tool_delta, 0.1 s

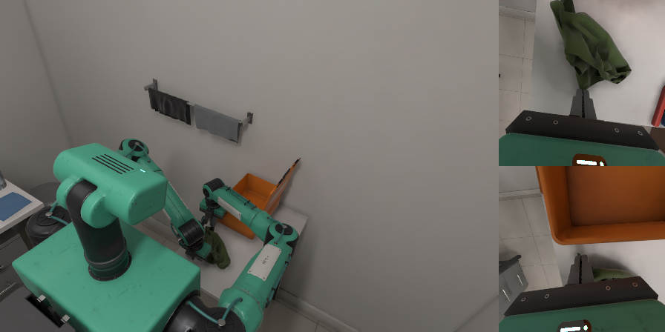R -59 1008 870, 0 100 1, 92 0 -40, 2. L -92 1006 690, 11 97 20, 87 0 -49, 2. Base. Camera 1063, 6 61 79, 99 -10 0

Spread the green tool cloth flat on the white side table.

R500500500500500500501 L495498500500500500501 B500500500
